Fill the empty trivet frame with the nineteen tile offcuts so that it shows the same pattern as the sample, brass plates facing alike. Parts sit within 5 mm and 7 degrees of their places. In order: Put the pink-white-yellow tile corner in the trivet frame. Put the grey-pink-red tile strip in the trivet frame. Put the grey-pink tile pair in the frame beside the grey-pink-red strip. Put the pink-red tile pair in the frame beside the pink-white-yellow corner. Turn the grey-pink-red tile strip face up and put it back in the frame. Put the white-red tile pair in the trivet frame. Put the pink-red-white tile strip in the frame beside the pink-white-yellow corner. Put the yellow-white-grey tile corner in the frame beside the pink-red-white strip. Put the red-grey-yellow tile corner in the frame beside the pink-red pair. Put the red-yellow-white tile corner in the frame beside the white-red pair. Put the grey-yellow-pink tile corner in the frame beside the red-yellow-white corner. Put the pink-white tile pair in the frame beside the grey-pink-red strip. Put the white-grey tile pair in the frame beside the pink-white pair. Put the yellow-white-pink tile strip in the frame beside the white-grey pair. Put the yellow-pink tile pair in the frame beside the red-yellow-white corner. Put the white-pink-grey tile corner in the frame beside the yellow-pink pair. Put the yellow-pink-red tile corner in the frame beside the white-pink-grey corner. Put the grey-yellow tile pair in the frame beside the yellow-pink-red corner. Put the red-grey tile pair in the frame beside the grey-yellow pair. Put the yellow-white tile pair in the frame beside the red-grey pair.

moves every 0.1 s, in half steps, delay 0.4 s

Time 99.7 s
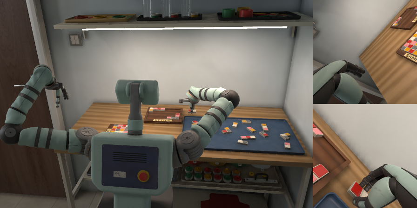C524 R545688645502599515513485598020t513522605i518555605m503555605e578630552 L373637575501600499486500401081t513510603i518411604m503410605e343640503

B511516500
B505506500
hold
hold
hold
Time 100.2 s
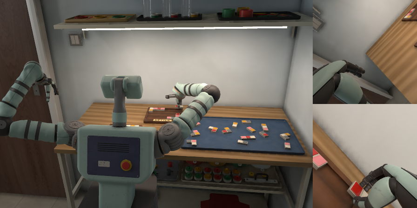C524 R530688659502599515513485598020t514522604i518555605m503555605e564630565 L358637589501600499486499401081t513510603i518411604m503410605e329640516

hold
R484498499497496499500
R476500496496494500500
R479508495496496502500
R488516495
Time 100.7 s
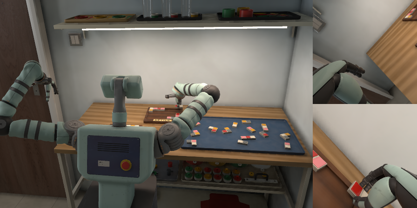C524 R531688659501599515513485598020t514522604i518555605m503555605e563630566 L359637589500600500486500401081t513510603i518411604m503410605e328640517

R494516496498498501500
R499514498
hold
R504500498t500510498
R504498500
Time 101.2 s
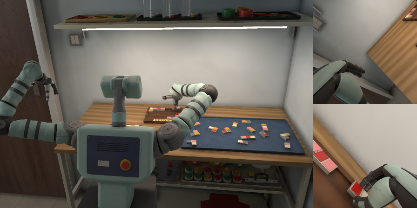C524 R526691658500599512509488599020t514522604i518555605m503555605e562631568 L359637589500600499486500401081t513510603i518411604m503410605e328640517

R504498500
R504496500
hold
hold
hold
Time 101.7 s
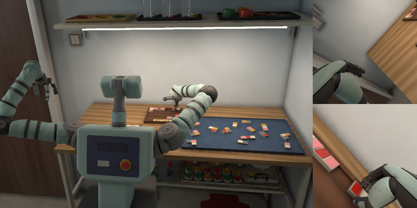C524 R526693659500599511509489599020t513522604i518555605m503555605e562632568 L359637589500600500486500401081t513510603i518411604m503410605e328640517

Rt500507498i499495498m500497499
Rt500502500i500498500m500499500
Rt500499500i500501500m500501500
Rt500499500i500502500m500502500
Rt500499500i500502500m500502500
Rt500498500i500503500m500503500
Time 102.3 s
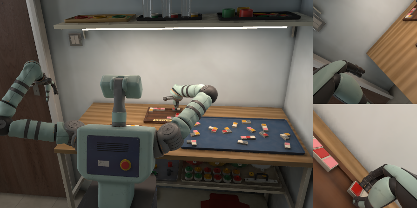C524 R527693659500599511509489599020t513522604i517555605m503555605e562632568 L359637589500600499486500401081t513510603i518411604m503410605e328640517

Rt500496500i500504500m500504500
Rt500497500i500504500m500504500
hold
hold
hold
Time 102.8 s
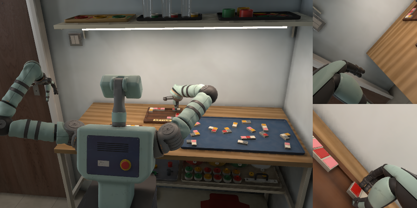C524 R527693659500599511509489599026t513520605i518558606m503558606e562632568 L359637589500600499486500401081t513510603i518411604m503410605e328640517

R501492497
R501488497
R501480497
R504474494500502500500
R517472480500516500500
R534472465500532500500
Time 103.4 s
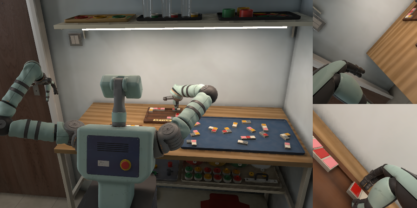C524 R527692659500599511509489599031t513517605i518561606m503561606e562632568 L359637589500600499486500401081t513510603i518411604m503410605e328640517

R552476447498550501500
R568480435497566499500
R574484429497572499500
R575488427496572502500
R575490427496572502500
